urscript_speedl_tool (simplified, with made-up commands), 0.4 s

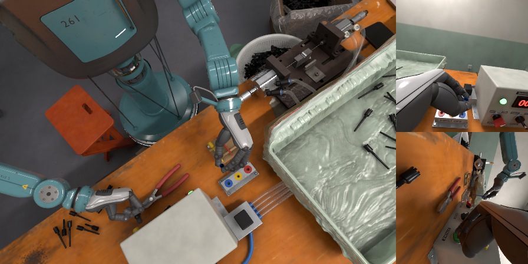R -272 661 3, 46 59 -66, 84 -4 55, 0, tips 21 44 80, 18 48 125, 6 44 74. L -31 593 131, -45 64 -62, -79 4 61, 6, tips 15 -34 124, 21 -54 126, 4 -56 125. Camera 1448, -15 93 35, 99 16 0

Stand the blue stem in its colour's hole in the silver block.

right: speedl(in_tool([0.000, 0.000, 0.000, 0.00, 0.00, 0.00]), a=5)
right: rq_move(255)
right: set_thumb([0.000, 0.000, 0.000])
right: set_index([0.000, 0.000, 0.000])
right: set_middle([0.000, 0.000, 0.000])
left: speedl(in_tool([-0.002, -0.048, 0.043, 0.02, 0.04, -0.05]), a=5)
left: rq_move(255)
left: set_thumb([0.000, 0.000, 0.000])
left: set_index([0.000, 0.000, 0.000])
left: set_middle([0.000, 0.000, 0.000])
